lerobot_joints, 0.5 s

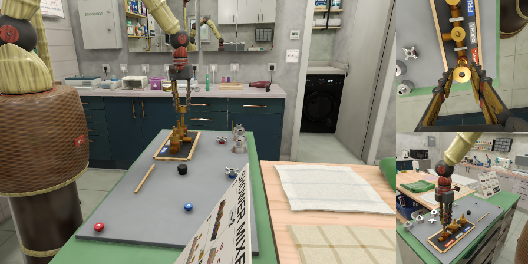R joints -27 22 36 86 -1 35 -57, 545 264 1042, 1 -1 -100, -100 9 -1, 36. Torso joints 411. Base. Camera 778 -817 1307, -14 93 -33, 99 14 -2
{"j1.pos": -27.2, "j2.pos": 22.1, "j3.pos": 35.7, "j4.pos": 86.4, "j5.pos": -0.8, "j6.pos": 35.4, "j7.pos": -56.9, "grip.pos": 27, "t1.pos": 411.5, "forward.pos": 0.0, "left.pos": 0.0, "turn_left.pos": 0.0}

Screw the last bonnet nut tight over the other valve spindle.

{"j1.pos": -27.5, "j2.pos": 22.5, "j3.pos": 35.8, "j4.pos": 86.2, "j5.pos": -0.3, "j6.pos": 34.8, "j7.pos": -58.0, "grip.pos": 21, "t1.pos": 411.5, "forward.pos": 0.1, "left.pos": 0.0, "turn_left.pos": 0.0}
